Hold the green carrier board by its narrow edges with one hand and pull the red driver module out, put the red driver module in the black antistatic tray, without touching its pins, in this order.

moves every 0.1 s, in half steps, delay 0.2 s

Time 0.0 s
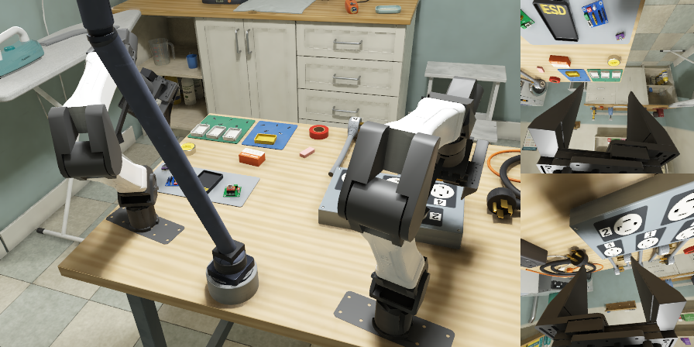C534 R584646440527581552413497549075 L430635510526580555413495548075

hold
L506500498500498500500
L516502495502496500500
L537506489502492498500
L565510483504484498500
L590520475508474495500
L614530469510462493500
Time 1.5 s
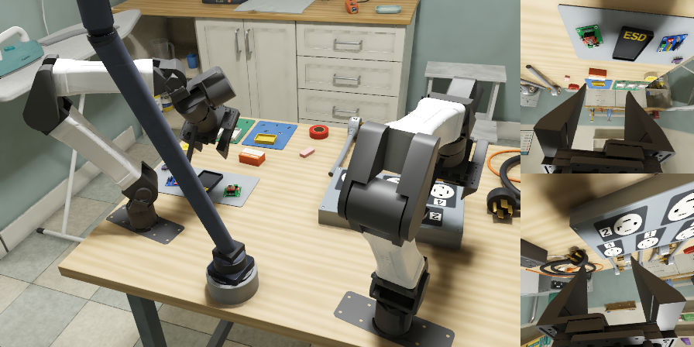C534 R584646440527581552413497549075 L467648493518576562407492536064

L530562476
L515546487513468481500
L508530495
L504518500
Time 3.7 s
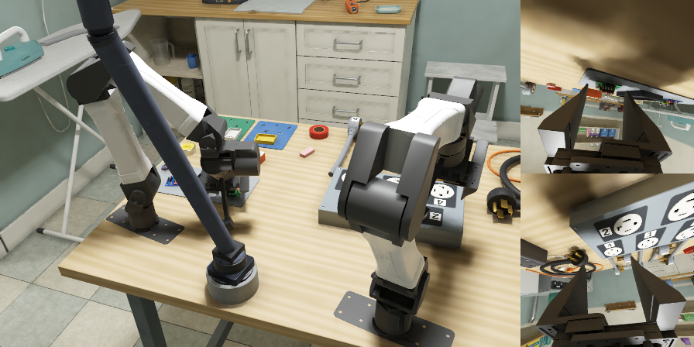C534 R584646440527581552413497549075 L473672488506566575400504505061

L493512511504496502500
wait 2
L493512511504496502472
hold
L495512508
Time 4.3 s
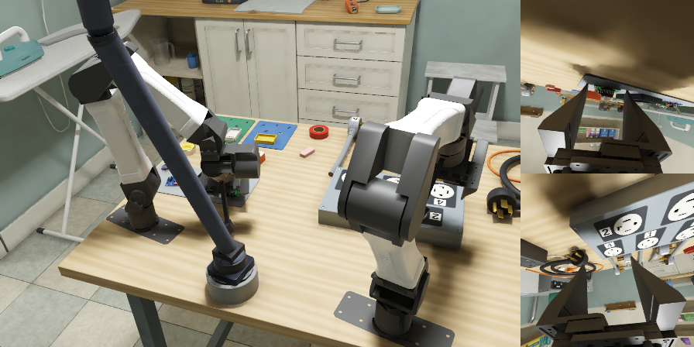C534 R584646440527581552413497549075 L473673488506566575400503505059

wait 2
R496500502500496500500
R490498505502492500500 L494510506502496500490
R479496510504482502500 L496502504
R465492517506472504500 L498490504502498500500
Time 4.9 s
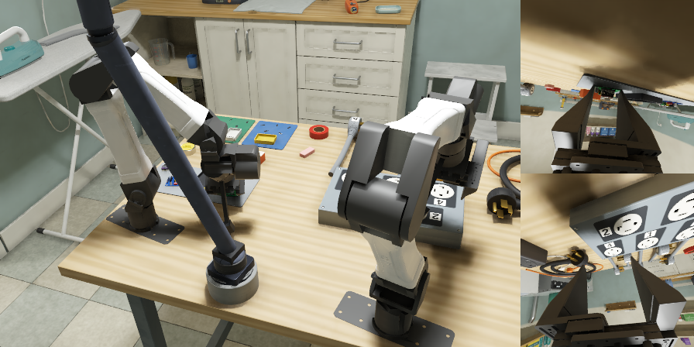C534 R584646440527581552413497549075 L473673489505565576400503505041

R446488524508458503500 L502474500502508500500
R430484531510446505500 L508456497502518498500
R419482536512438505500 L515440493504534498500
R415480537515432507497 L525430488506548496500
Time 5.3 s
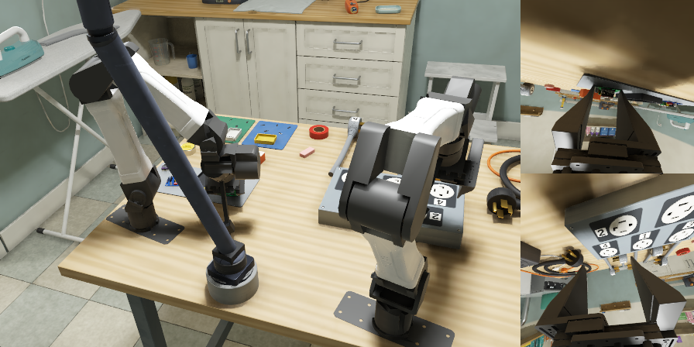C534 R582646442522581555409496542075 L473673489506565575400503505041

R412478535515430507500 L531430486508558497500
R412476533517430507494 L535438483510566499500
R410474535517430507500 L539446483512568501500
R410472535517428507495 L539456479512572501500
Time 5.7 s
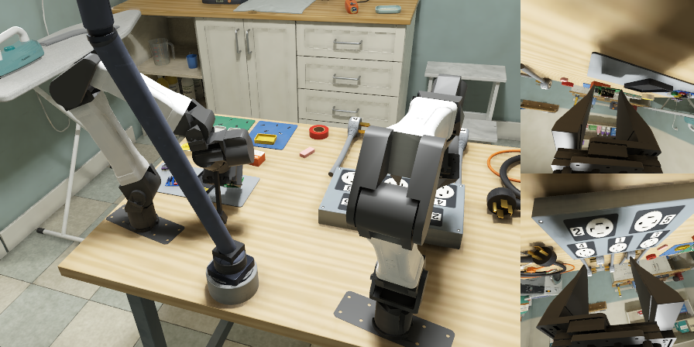C534 R572645446505578562402492518066 L475664487520565573402507521041

R411470537517428507500 L540466475510574503500
R413472537517428507494 L544472471510574503500
R413474537517430507500 L552474466510576501500
R412476535517430507495 L555476464510576499500
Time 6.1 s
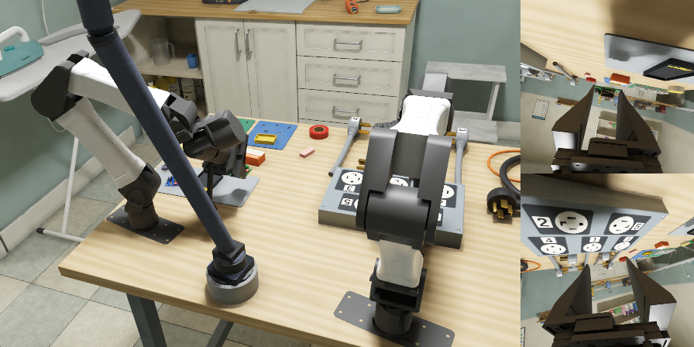C534 R561643450485574565401489489055 L479658486540561568411507545041

R412474535517430507500 L557476462508576497500
R412472535517428507495 L559476457508576497500
R412472535517428509500 L559474457508576495500
R412472533517428509494 L559476457508576493500
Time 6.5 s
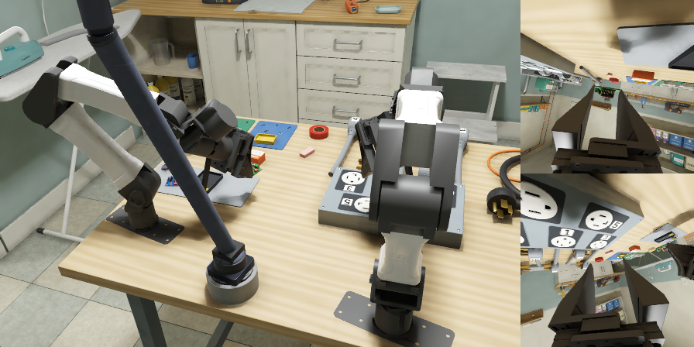C534 R551641454465571562408488462045 L485655482557560556428505569041

R412474531517428509500 L559476457508576493500
R412476529517430509495 L557478458508576493500
R414474527517430509500 L557476458507576491500
R414474527517430509497 L557474458507576491500
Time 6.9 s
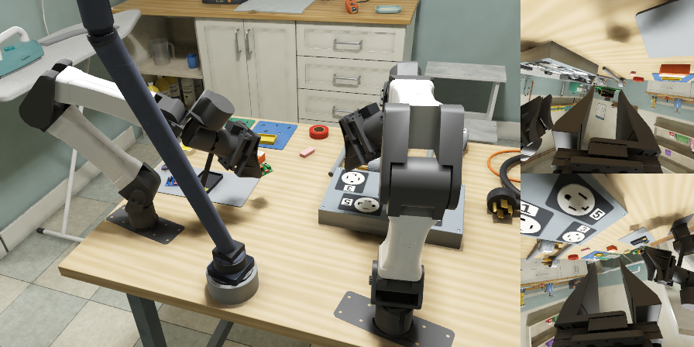C534 R541639459447566553423489437034 L491652477571558539450504586041

R416474526517430509500 L555472458507572491500
R416474526517430509500 L551468460507568491500
R416476526515430509500 L547462464507562489500
R417478522515430509500 L546452470505554488500
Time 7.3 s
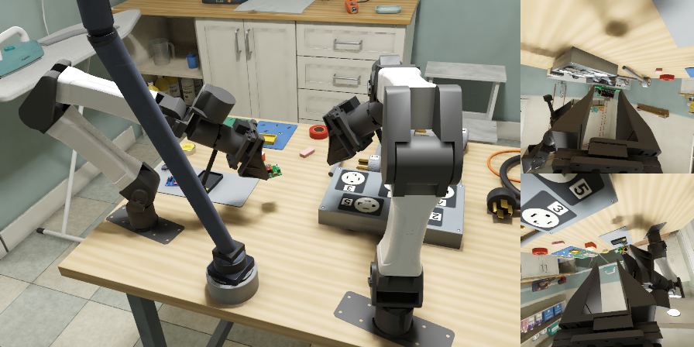C534 R531637463432562540444491418031 L496651473580558519475503597041

R421480520515432509500 L540452477505542486500
R427482516513436511500 L533458481505532488500
R436484509511444509500 L525468486503524490500
R444484504509452509500
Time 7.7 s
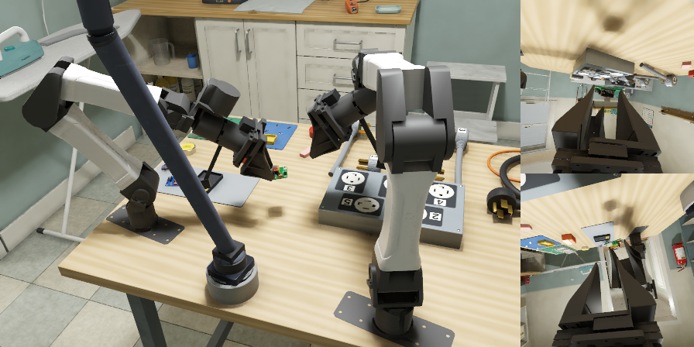C534 R522634467423559523469496405031 L500648470582557502496501600041

R456486499507462508500 L518476497
R465488495505472508500
R473490494
hold
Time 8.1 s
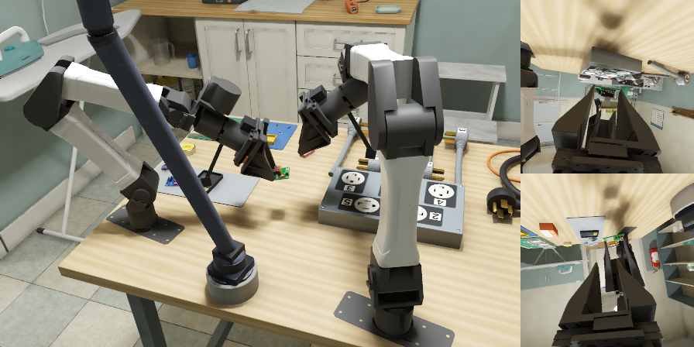C534 R515633469418557510488500401031 L501648468583556497503501600041

hold
R486494501500492504500
hold
hold
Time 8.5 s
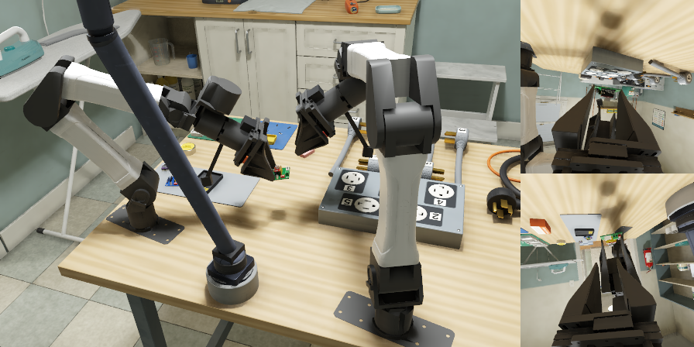C534 R514633468417556506493500400031 L501648468583556496504501600041

hold
hold
R486496507504500506500
R481496513509504507500
R471500516511508511500
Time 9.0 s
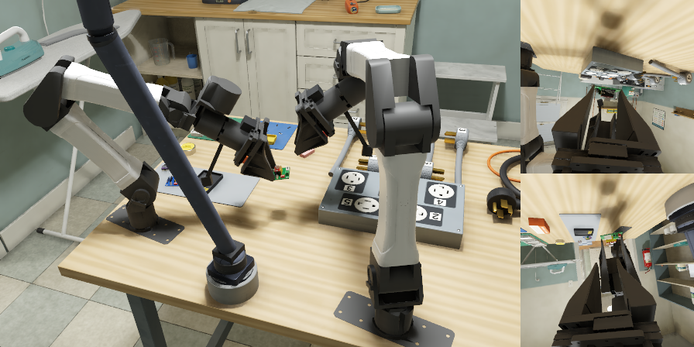C534 R514632468417556505494500400031 L501648468583556496504501600041

R461508515511510515500
R454514502509510515500
R451512492507508517500
R453512486505506516500
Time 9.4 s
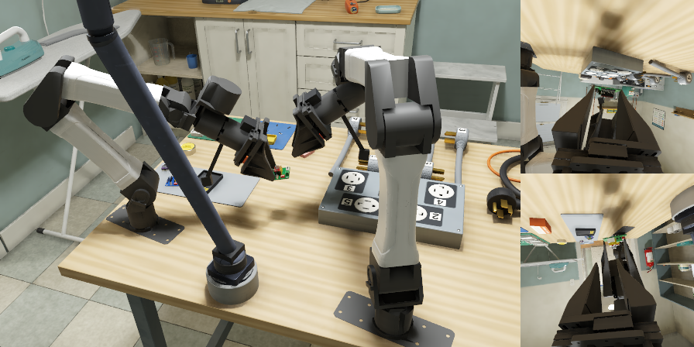C534 R512635469416554508491501400031 L501648468583556496504501600041

R458510481503504514500
R467506482503502512500
R473502486503500510500
hold
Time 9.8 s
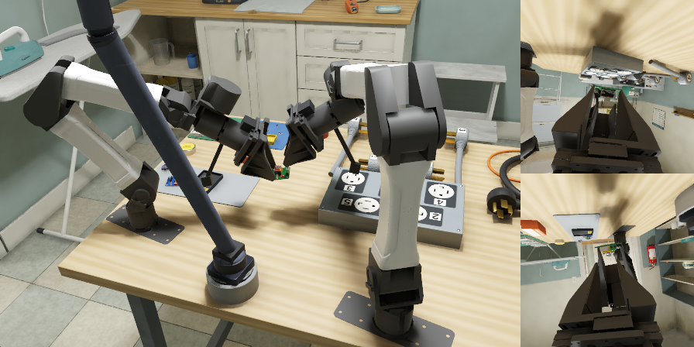C534 R507639467415551511488501401031 L501648468583556496504501600041

hold
R488490495
hold
hold
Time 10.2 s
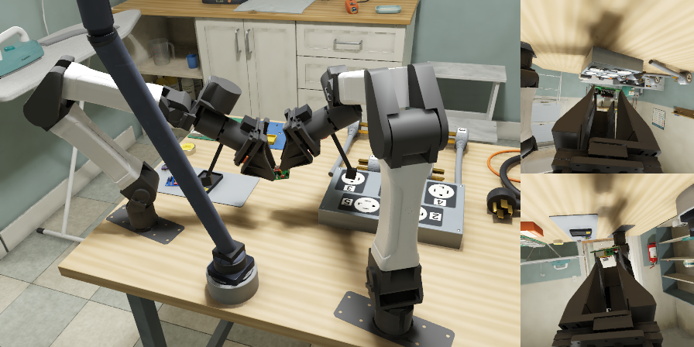C534 R505640466414550511488501401031 L501648468583556496504501600041

hold
R490496501502502502500
R489504509504504500500
R485510509504506498500
R483516507
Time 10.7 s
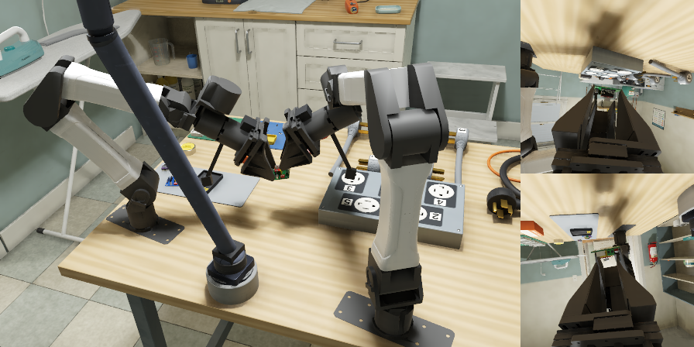C534 R505640467414549512487501401031 L501647468583556496504501600041

R484518503502504498500
R488514501
R492510499502502498500
hold
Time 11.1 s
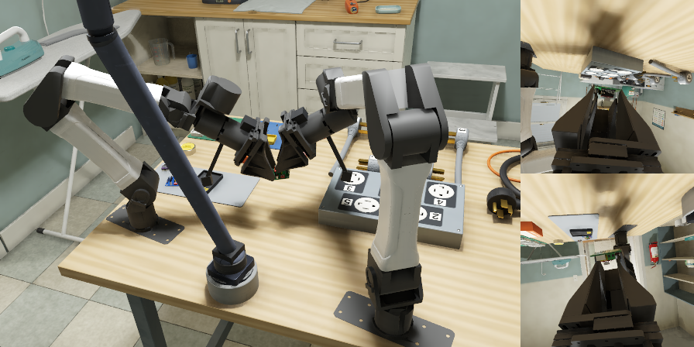C534 R503642467414549513486501401031 L501647468583556496504501600041

hold
hold
hold
R498504498500502498484
hold
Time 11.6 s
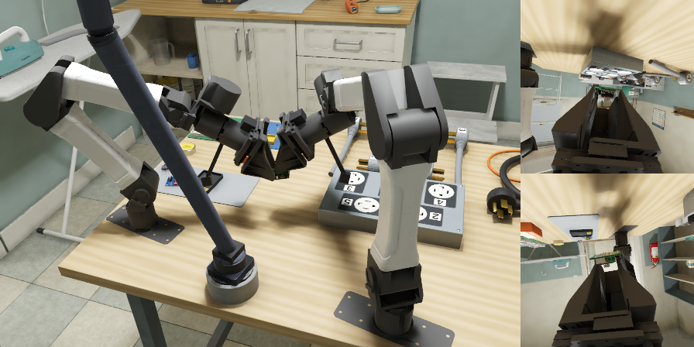C534 R502643467414549513486502401031 L501647468583556496504501600041

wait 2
R498500498502500498500 L510484501500502496500
R494486504512498501493 L488516497495500510500
R491468509521496506504 L461550493488500527500
R489456511529494508500 L443570490481500538500
R487448513535492509500 L429584487477498546500
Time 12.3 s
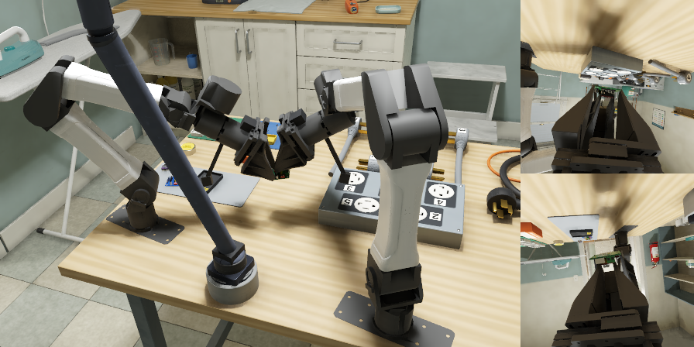C534 R502643467414549513486501401019 L501647468583556496504501600041

R487446513535492509500 L425586488477498546500
R487446513531494510500 L427586488481498546500
R489446517523494510500 L427586492493498545500
R489448519515496511500 L427586494505496544500
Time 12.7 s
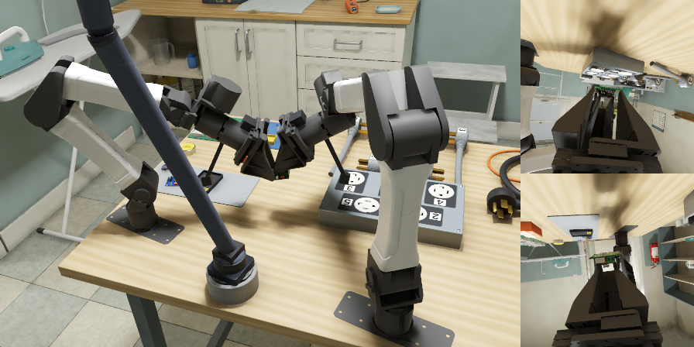C534 R502643467414548514486503401019 L501648468582557494505504600041

R489448519507496514500 L428586498515496543500
R489448519499498514500 L428588500523496542500
L428588503521496542500
L426586506
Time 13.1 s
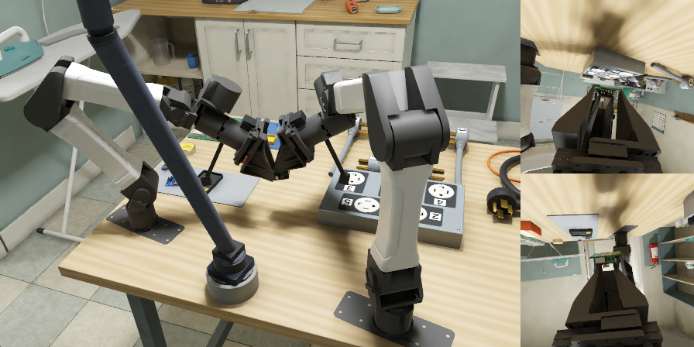C534 R502643467414548514486504401019 L500648468582557493506504600041

R488446521513496515500 L426586504501496544500
R487446519525494514500 L428584498489498543500
R487446517533494512500 L427584494477498544500
R487446517539492511500 L427582490469498544500
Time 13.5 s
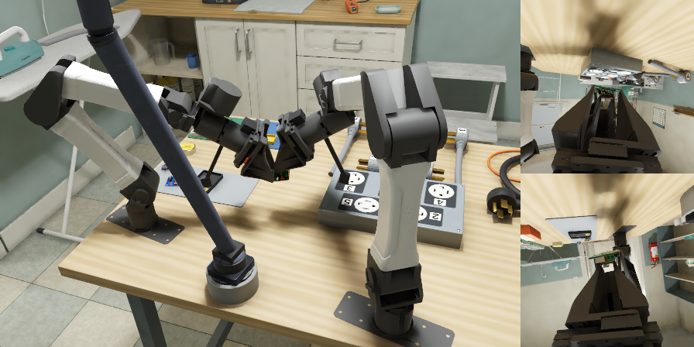C534 R502643467414549512486499401019 L501648468582557499504497600041

R487446515541492511500 L427582490469498544500
L427582486475498544500
R489444515525494512500 L425588488489498545500
R489444517515496513500 L421592492504498548500
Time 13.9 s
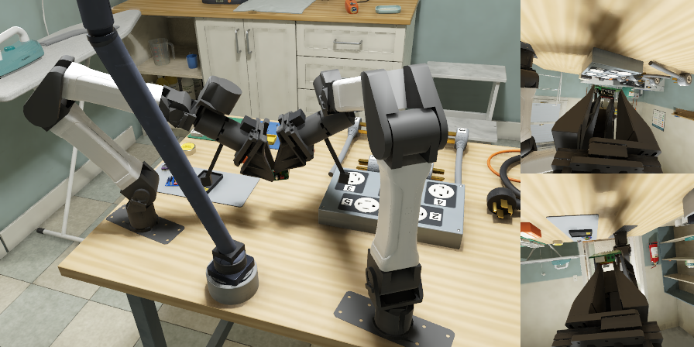C534 R502642467414548513486503401019 L500649469582557495504502600041

R489444519507496514500 L419594496514498547500
R490444521499498516500 L420594500522496548500
R488444521499498516500 L420594502522496546500
hold
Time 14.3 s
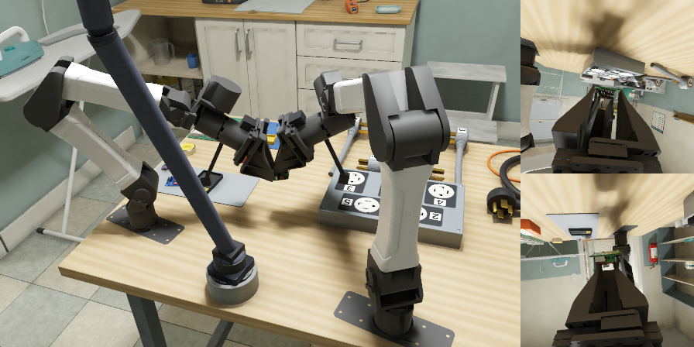C534 R502642467413548514486504401019 L500648468582557494505504600041

hold
R490444523
R494448523513498513500 L424586504501498544500
R497466514515498507500 L450552500494500529500
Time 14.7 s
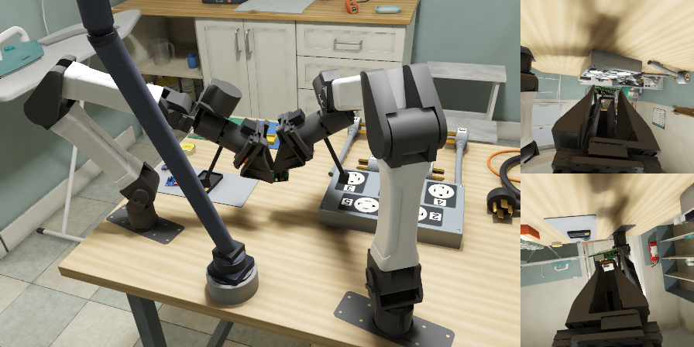C534 R502642467413548511486499401019 L500649468581558499504496600041

R496476506520498504500 L476522496485500515500
R496476504528496502500 L485514493475498510500
R496476502534496501500 L489510491469498508500
L491508489470498506500
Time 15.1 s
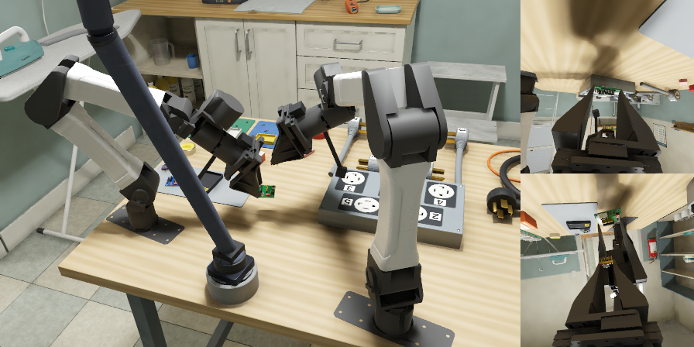C534 R501638469411545512487502401019 L492659468571571500503497600041

L493504486
R500492504518498499500
L495500488488502503500
hold
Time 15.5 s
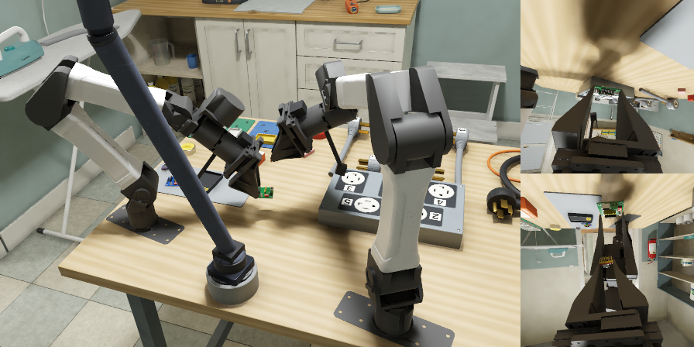C534 R501636468411542516488511401019 L491660468569572494501507600041

hold
R506496500 L496502500496496502500
R512496497 L494504502496490502500
R520496496 L491506509498480502500
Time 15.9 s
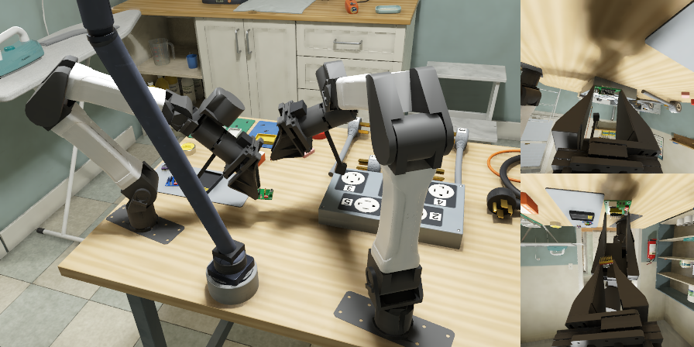C534 R501636469411542516488514402019 L491660467569572491503510599041

R527494492 L487510515500468502500
R531496490 L482512523502454502500
R531496488 L476516530504442504500
L473516534504434504500
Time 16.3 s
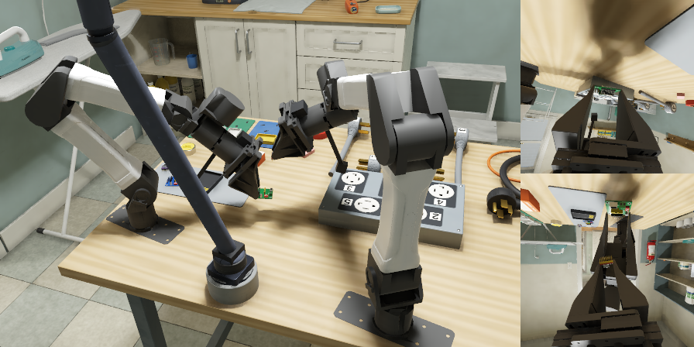C534 R502635470411542518488516402019 L490659468569572494497511599041

L469514540506428504500
L465512545506424502500
L461512547506422504500
L458514549506420504500
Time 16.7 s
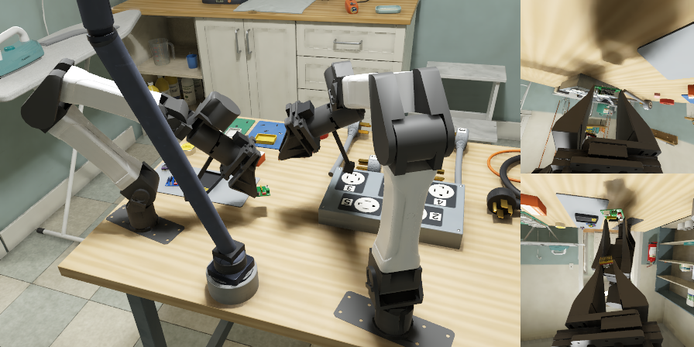C534 R505636470412543518488517402019 L489660471569572511475509596041

L456514550506420504500
L454514550506420504500
L454512550506420502500
L454512548508422501500
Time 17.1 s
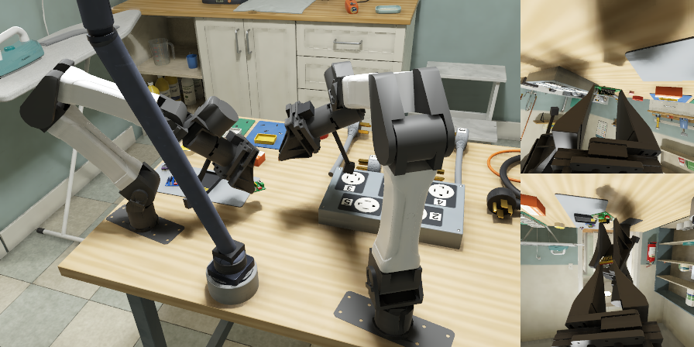C534 R505636469412543518488516402019 L485661475563571532448508585041

L457510545508422501500
L461508543508422499500
L467506541508422497500
L475504538510424493500
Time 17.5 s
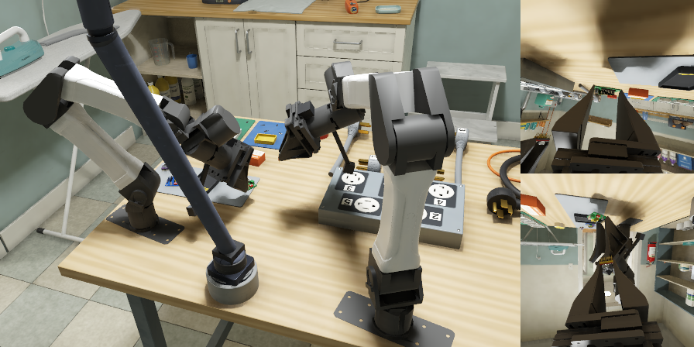C534 R505636469412543518488517402019 L480663480549571550425505566041

L479506534509426491500
L480510528509430491500
L484514523509434491500
L488516521509440491500
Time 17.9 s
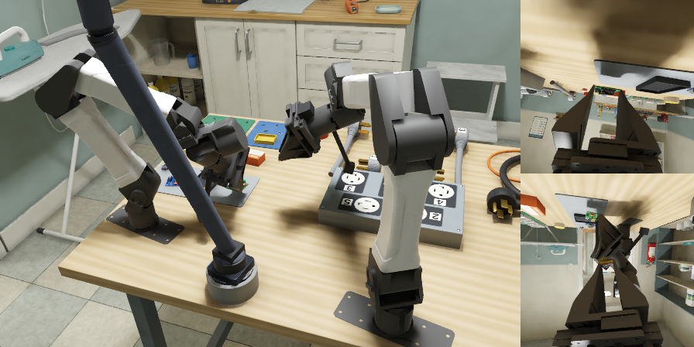C534 R505636469412543518488517402019 L476666484531570564409502541041

L493518519507446491500
L501522514507456489500
L507528512507464491500
L505526510
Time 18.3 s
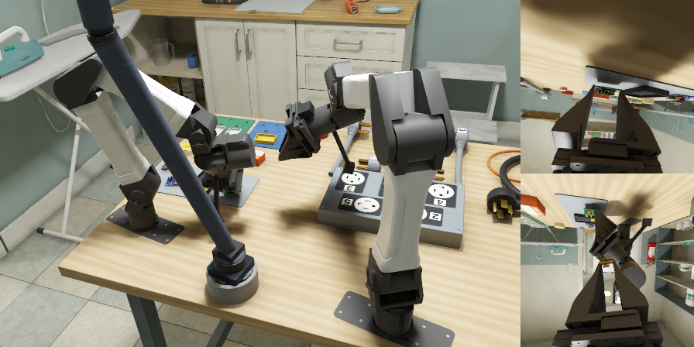C534 R505636469412543518488517402019 L473670487514569571402501518041

L503524510506484496519
L503518508
L506518504
L510520501500494494500
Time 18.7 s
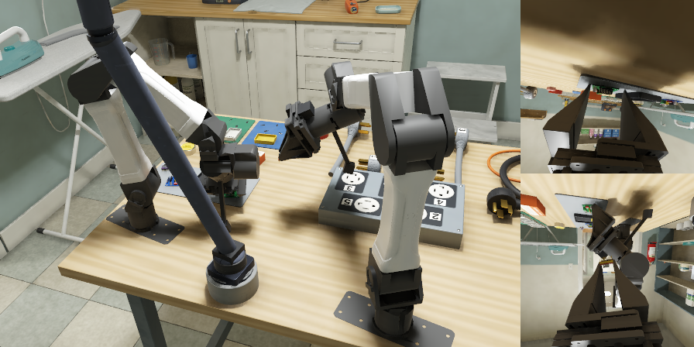C534 R505636469412543518488516402019 L472672488505566575400499508059

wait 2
L506500504500498496500
R501490492 L500480506500500498500
R496494496500502502500 L497456518
R486498501500504502500 L492430533
R467506515496512500500 L478406560
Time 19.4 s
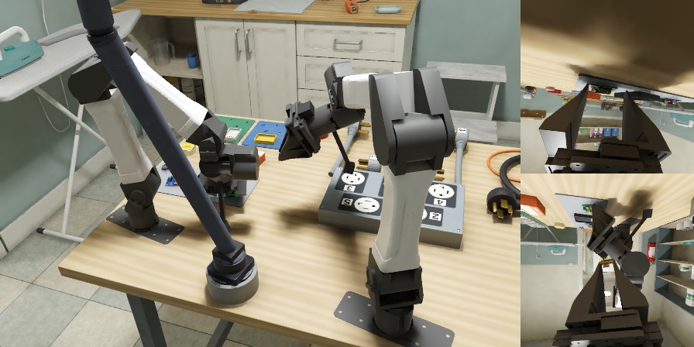C534 R505636469412543518488516402019 L472672488505566575400499507060

R444516532494522498500 L464396583500500498505
R418528552490532495500 L440406603
R395538572487542493500 L412428611499506508508
R383550595485552491500 L396450608
